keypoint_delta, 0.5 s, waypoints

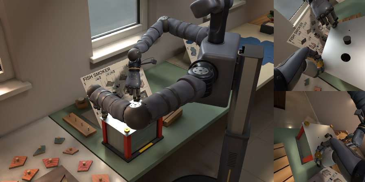R -11 877 1355, 0 100 0, -5 0 -100, 17, tips 15 31 124, 24 63 126, 6 64 125, -10 41 58, -21 41 52. L -167 879 1200, 0 100 0, -1 0 -100, 17, tips 16 -30 124, 24 -62 125, 6 -63 126, -9 -41 58, -21 -41 53. Base. Camera 1062, -1 53 85, 100 1 0

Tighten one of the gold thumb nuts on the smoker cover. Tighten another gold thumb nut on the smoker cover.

R500500500511500481490500519t501514496i498493498m500493497r499501498l500501498 L500500499488499520511499483t500490498i499505499m500506498r499497498l500499499 B500500500
